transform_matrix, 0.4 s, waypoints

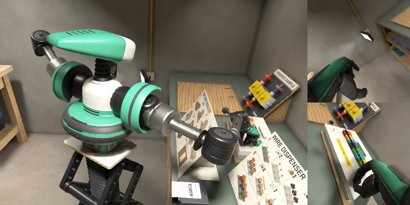R 425 -546 100, 0 -1 -100, 87 -49 1, 19, tips 15 31 123, 24 65 125, 6 64 124, -10 42 57, -22 41 51. L 404 289 250, 1 -1 -100, -83 -56 0, 38, tips 15 -10 124, 16 -83 126, 7 -44 74, -10 -41 66, -21 -39 59. Base. Camera -586 -634 826, 74 46 -49, 54 -84 3
right matrix: 0.492 0.871 0.004 0.425 0.871 -0.492 -0.007 -0.546 -0.004 0.007 -1.000 0.100; gripper: 0.019; thumb: 0.015 0.031 0.123; index: 0.024 0.065 0.125; middle: 0.006 0.064 0.124; ring: -0.010 0.042 0.057; little: -0.022 0.041 0.051
left matrix: 0.565 -0.825 0.008 0.404 -0.825 -0.565 -0.009 0.289 0.012 -0.001 -1.000 0.250; gripper: 0.038; thumb: 0.015 -0.010 0.124; index: 0.016 -0.083 0.126; middle: 0.007 -0.044 0.074; ring: -0.010 -0.041 0.066; little: -0.021 -0.039 0.059
base: 0.000 0.000 0.000

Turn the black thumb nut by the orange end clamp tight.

right matrix: 0.960 0.280 0.001 0.426 0.280 -0.960 -0.004 -0.546 -0.001 0.004 -1.000 0.100; gripper: 0.004; thumb: 0.018 0.045 0.119; index: 0.023 0.057 0.122; middle: 0.006 0.058 0.122; ring: -0.010 0.043 0.056; little: -0.021 0.041 0.051
left matrix: 0.565 -0.825 0.008 0.404 -0.825 -0.565 -0.010 0.289 0.013 -0.001 -1.000 0.250; thumb: 0.014 -0.010 0.124; index: 0.016 -0.084 0.126; ring: -0.010 -0.041 0.065
